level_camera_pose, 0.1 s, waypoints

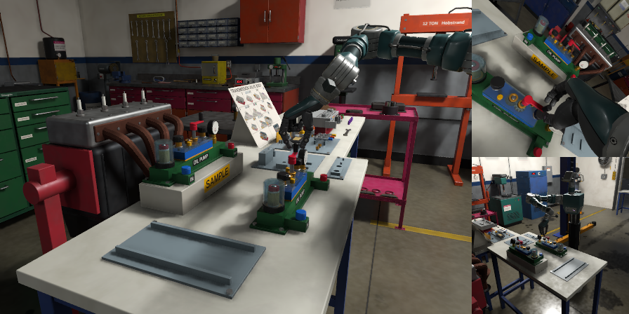R 169 238 932, 0 100 0, -94 0 33, 20, tips 15 29 125, 24 64 126, 7 64 125, -10 40 66, -21 39 59. Base. Camera 392, 0 28 96, 100 1 0
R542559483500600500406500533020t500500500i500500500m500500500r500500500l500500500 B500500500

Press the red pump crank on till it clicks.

R542559483501600500406501534006t500508500i500492500m500493500r501500500
